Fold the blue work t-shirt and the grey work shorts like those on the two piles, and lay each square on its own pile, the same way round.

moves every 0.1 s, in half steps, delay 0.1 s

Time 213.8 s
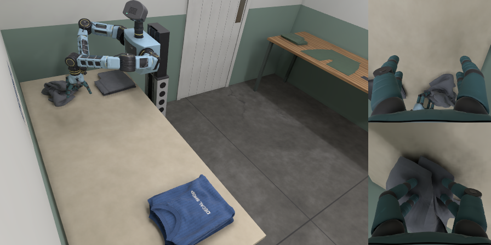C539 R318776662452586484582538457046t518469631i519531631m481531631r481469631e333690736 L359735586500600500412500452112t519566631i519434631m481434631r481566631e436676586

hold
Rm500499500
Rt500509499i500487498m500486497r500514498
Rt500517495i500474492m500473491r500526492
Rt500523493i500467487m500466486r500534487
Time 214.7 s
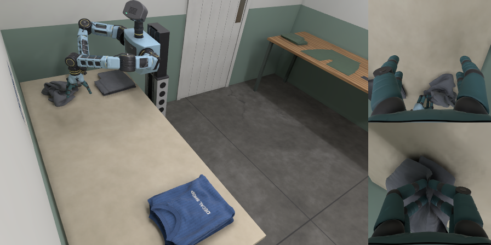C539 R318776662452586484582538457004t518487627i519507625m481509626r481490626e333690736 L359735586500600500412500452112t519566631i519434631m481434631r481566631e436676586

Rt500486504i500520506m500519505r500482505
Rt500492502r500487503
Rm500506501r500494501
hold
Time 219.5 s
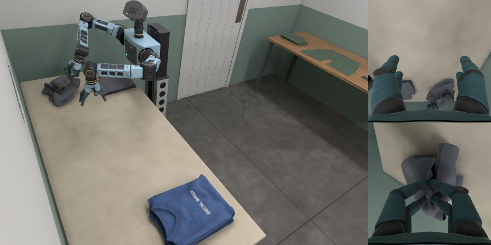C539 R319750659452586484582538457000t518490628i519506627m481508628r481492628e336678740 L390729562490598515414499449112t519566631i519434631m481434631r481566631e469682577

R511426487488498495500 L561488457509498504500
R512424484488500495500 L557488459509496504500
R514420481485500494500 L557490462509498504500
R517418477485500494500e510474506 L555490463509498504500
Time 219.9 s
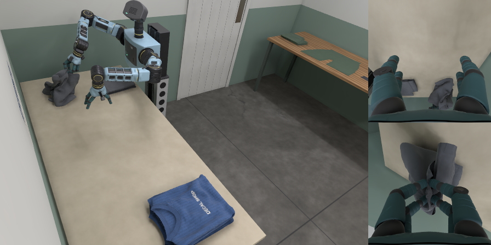C539 R320740656454586479583534456000t518490628i519506627m481508628r481492628e337675742 L398728555488597520414499448112t519566631i519434631m481434631r481566631e475684577

R520416475485498494500e511474503 L551492465510498506500
R521416472487498493500e511474496 L549492468510498506500
R525416470487498493500e511476491 L545492470508498507500
R525414466485498494500e512476489 L543492474507498505500
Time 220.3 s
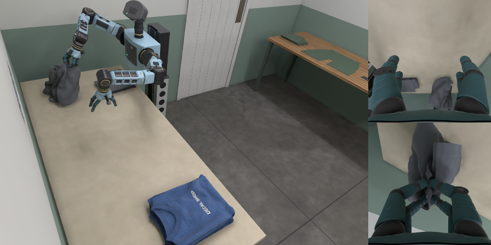C539 R324725651458586472585527454000t518490628i519506627m481508628r481492628e339670742 L408726548484595526415500447112t519566631i519434631m481434631r481566631e480686577

R526416465485498494500e510478485 L541492475509496504500
R526418465484498493500e511478483 L538494477509498504500
R528422464484498493500 L535494481510498506500
R529426461484498493500 L531496483510498506500
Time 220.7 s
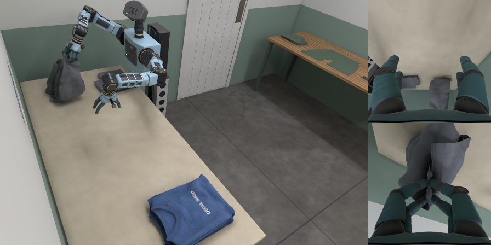C539 R328712645461585465586520453000t518490628i519506627m481508628r481492628e341666740 L414725544480593530416500446112t519566631i519434631m481434631r481566631e482687577

R531430460485498494500 L529496486510498506500
R531434460485498494500 L526498490507498505500
R532438459486498496500 L523498492507498505500
R532440459486498496500 L521498493507498505500
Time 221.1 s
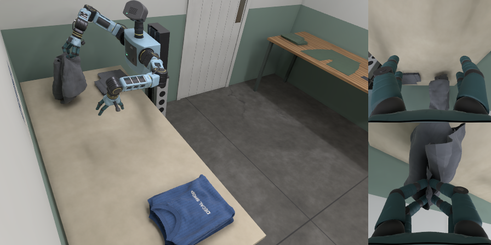C539 R333701638465584458587513453000t518490628i519506627m481508628r481492628e342663736 L418725541477591535416500445112t519566631i519434631m481434631r481566631e483688577

R536444457488498495500 L521498493507500505500
R539444455488496495500e519480464 L521498493506500503500
R543448453488496495500 L519498494506500503500
R545446452486496496500 L519498494506500503500
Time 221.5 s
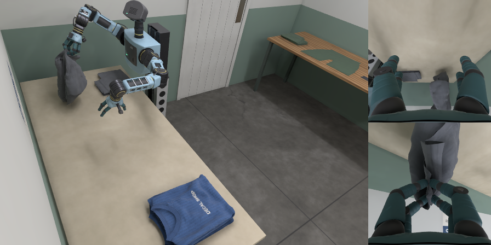C539 R338692630468582453588508453000t518490628i519506627m481508628r481492628e345660730 L422725539474589539417500445112t519566631i519434631m481434631r481566631e483689577

R548450451486498496500 L519498497506500503500
R549452448486498496500 L517500497505500504500
R552454446487496498500 L515500498506500506500
R556454444487496498500e532484450 L514498497507500505500
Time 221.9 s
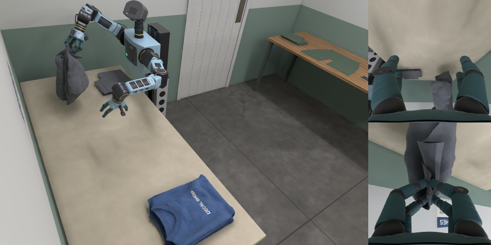C539 R346684621470580447589503454000t518490628i519506627m481508628r481493628e349658723 L424725538472587542417500445112t519566631i519434631m481434631r481566631e484689577

R558456443487496498500e536484450 L512498498507500505500
R559458442486498496500e538486449 L512498500506500503500
R561462441486498496500e539490446 L510498501506500503500
R561464441486496496500e541494445 L508498502506500503500
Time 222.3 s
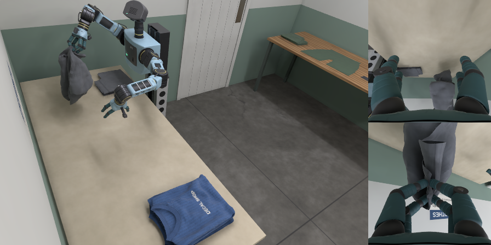C539 R355677611473577442590498456000t518490628i519506627m481508628r481493628e355656714 L426725537470584545417500445112t519566631i519434631m481434631r481566631e483690577

R553470448489496497500e537496452 L506498503505500504500
R544476460490498499500e532498462
R526484477e520500475
Re511502487 L502498503501500502500
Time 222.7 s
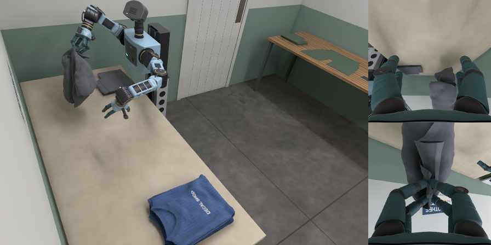C539 R363673602475574438590494457000t518490628i519506627m481508628r481493628e361655708 L427725537468582547417500445112t519566631i519434631m481434631r481566631e483690577

R504496500
hold
hold
hold
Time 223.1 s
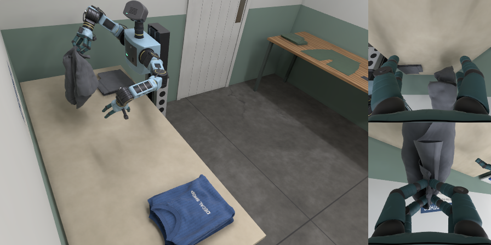C539 R364672601475573437590494457000t518490628i519506627m481508628r481493628e361655707 L427725537468582548417500445112t519566631i519434631m481434631r481566631e483690577

hold
hold
R501496506 L501496506
hold
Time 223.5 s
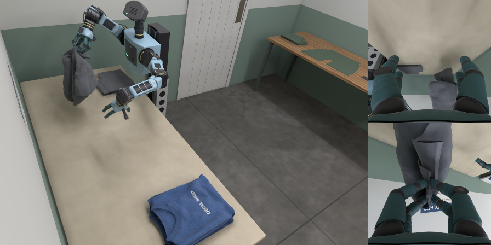C539 R364672601475573437590494457000t518490628i519506627m481508628r481493628e361655707 L427725537468582548417500445112t519566631i519434631m481434631r481566631e483690577

L501496506
R501498506
hold
hold
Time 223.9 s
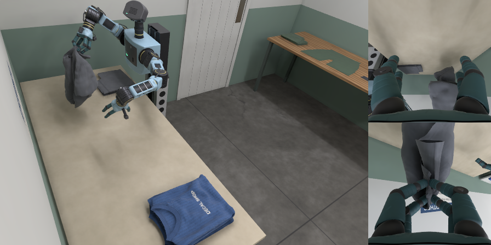C539 R364672601475573437590494457000t518490628i519506627m481508628r481493628e361655707 L427725537468582548417500445112t519566631i519434631m481434631r481566631e483690577

hold
hold
hold
hold
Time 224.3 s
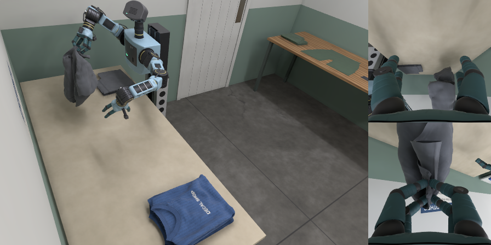C539 R364672601475573437590494457000t518490628i519506627m481508628r481493628e361655707 L427725537468582548417500445112t519566631i519434631m481434631r481566631e483690577

hold
hold
hold
hold
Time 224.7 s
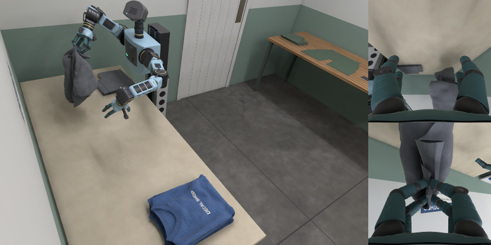C539 R364672601475573437590494457000t518490628i519506627m481508628r481493628e361655707 L427725537468582548417500445112t519566631i519434631m481434631r481566631e483690577

hold
hold
hold
hold
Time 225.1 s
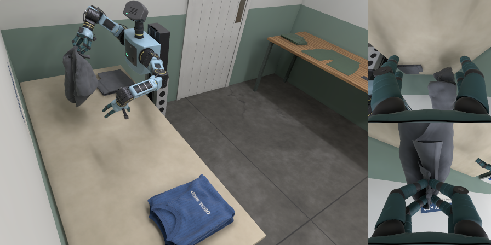C539 R364672601475573437590494457000t518490628i519506627m481508628r481493628e361655707 L427725537468582548417500445112t519566631i519434631m481434631r481566631e483690577

hold
hold
hold
hold
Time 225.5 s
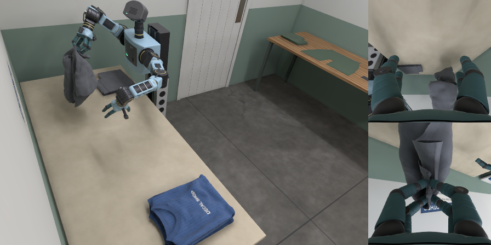C539 R364672601475573437590494457000t518490628i519506627m481508628r481493628e361655707 L427725537468582548417500445112t519566631i519434631m481434631r481566631e483690577

hold
hold
hold
hold
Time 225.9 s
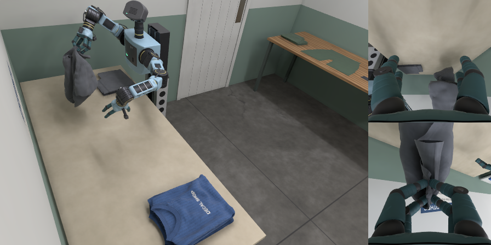C539 R364672601475573437590494457000t518490628i519506627m481508628r481493628e361655707 L427725537468582548417500445112t519566631i519434631m481434631r481566631e483690577

hold
hold
hold
hold
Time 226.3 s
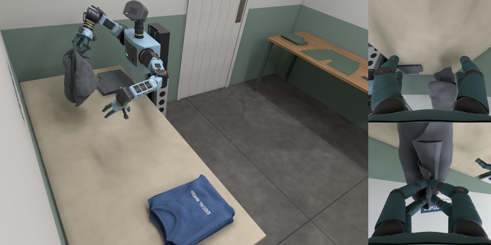C539 R364672601475573437590494457000t518490628i519506627m481508628r481493628e361655707 L427725537468582548417500445112t519566631i519434631m481434631r481566631e483690577

hold
hold
hold
hold
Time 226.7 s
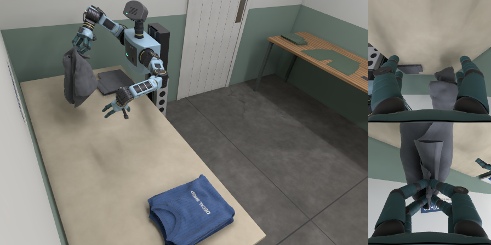C539 R364672601475573437590494457000t518490628i519506627m481508628r481493628e361655707 L427725537468582548417500445112t519566631i519434631m481434631r481566631e483690577

hold
hold
hold
hold
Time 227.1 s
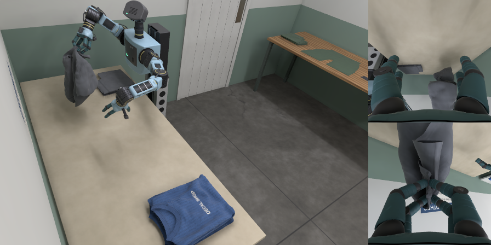C539 R364672601475573437590494457000t518490628i519506627m481508628r481493628e361655707 L427725537468582548417500445112t519566631i519434631m481434631r481566631e483690577

L497502511503500501500
L491506517505500502500
L484510525507500505500
L478514530511500508500
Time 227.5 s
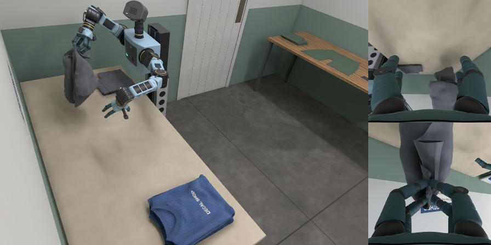C539 R364672601475573437590494457000t518490628i519506627m481508628r481493628e361655707 L426726539468581549417500445112t519566631i519434631m481434631r481566631e484691577

L475516534512500509500
L472518536515500510500
L472518536515500510500
L473518538515500510500
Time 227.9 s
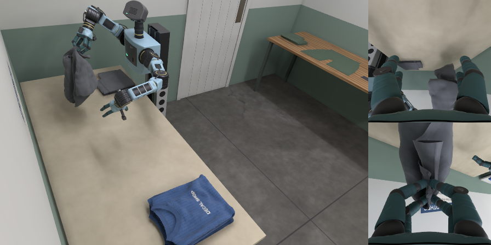C539 R364672601475573437590494457000t518490628i519506627m481508628r481493628e361655707 L422729544464575555417500445112t519566631i519434631m481434631r481566631e485693577

L473518538514500508500
L473518538514500508500
L473518538513500511500
L474518535513500511500
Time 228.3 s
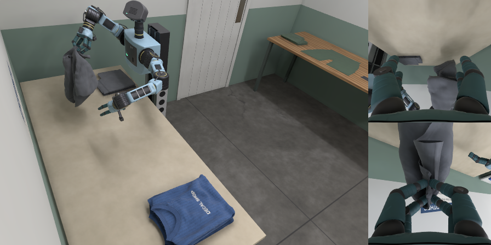C539 R364672601475573437590494457000t518490628i519506627m481508628r481493628e361655707 L417732549461569561416501445112t519566631i519434631m481434631r481566631e485694577

L474518535515500510500
L474518535514500508500
L473518538514498508500
L473518538515498510500
